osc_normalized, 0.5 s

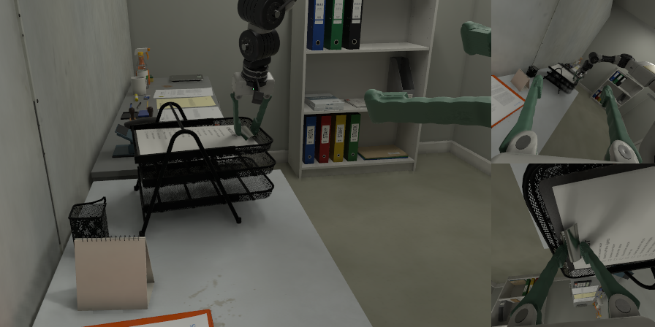R 591 -583 205, 8 -34 -94, 99 13 4, 29. L 518 163 482, 34 -94 -7, -85 -34 40, 124. Camera 761 580 561, -13 -92 -36, -99 15 -1

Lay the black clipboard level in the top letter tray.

[0.014, 0.003, -0.013, -0.016, 0.037, -0.007, 0.37, 0.000, 0.000, 0.000, 0.000, 0.000, 0.000, -1.00]
